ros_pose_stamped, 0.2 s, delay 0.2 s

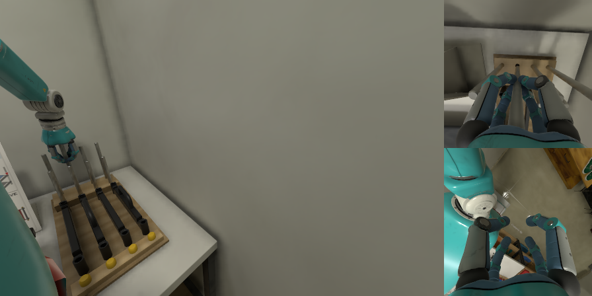R -82 -306 709, -1 -19 -98, -100 0 1, 40, tips 0 -27 123, 27 0 123, 0 27 123, -27 0 123. L 156 850 164, -1 18 -98, 68 72 13, 6, tips 0 10 123, 12 0 123, 0 -10 122, -8 0 121. Base. Head 43 23. Camera 143 63 437, 67 63 -39, 68 -73 0
right_pose: {position: {x: -0.0815, y: -0.3064, z: 0.7093}, orientation: {x: 0.704, y: -0.703, z: 0.065, w: 0.072}}
right_gripper: {position: 0.0402}
right_thumb: {thumb_x: 0.0000, thumb_y: -0.0270, thumb_z: 0.1233}
right_index: {index_x: 0.0266, index_y: 0.0000, index_z: 0.1227}
right_middle: {middle_x: 0.0000, middle_y: 0.0266, middle_z: 0.1227}
right_ring: {ring_x: -0.0266, ring_y: 0.0000, ring_z: 0.1227}
left_pose: {position: {x: 0.1561, y: 0.8505, z: 0.1636}, orientation: {x: -0.362, y: -0.928, z: -0.085, w: 0.037}}
left_gripper: {position: 0.0061}
left_thumb: {thumb_x: 0.0000, thumb_y: 0.0098, thumb_z: 0.1226}
left_index: {index_x: 0.0117, index_y: 0.0000, index_z: 0.1230}
left_middle: {middle_x: 0.0000, middle_y: -0.0098, middle_z: 0.1220}
left_ring: {ring_x: -0.0084, ring_y: 0.0000, ring_z: 0.1213}
base: {forward: 0.0000, left: 0.0000, turn_left: 0.000}
head: {pan: 0.749, tilt: 0.401}

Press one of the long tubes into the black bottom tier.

right_pose: {position: {x: -0.0815, y: -0.3059, z: 0.7093}, orientation: {x: 0.704, y: -0.703, z: 0.065, w: 0.072}}
right_gripper: {position: 0.0403}
right_index: {index_x: 0.0269, index_y: 0.0000, index_z: 0.1228}
right_middle: {middle_x: 0.0000, middle_y: 0.0269, middle_z: 0.1228}
right_ring: {ring_x: -0.0269, ring_y: 0.0000, ring_z: 0.1228}
left_pose: {position: {x: 0.1541, y: 0.8487, z: 0.2397}, orientation: {x: -0.227, y: -0.970, z: -0.077, w: 0.045}}
left_gripper: {position: 0.0000}
left_thumb: {thumb_x: 0.0000, thumb_y: -0.0083, thumb_z: 0.1106}
left_index: {index_x: -0.0144, index_y: 0.0010, index_z: 0.1029}
left_middle: {middle_x: 0.0010, middle_y: 0.0128, middle_z: 0.1058}
left_ring: {ring_x: 0.0116, ring_y: 0.0010, ring_z: 0.1073}
head: {pan: 0.746, tilt: 0.401}
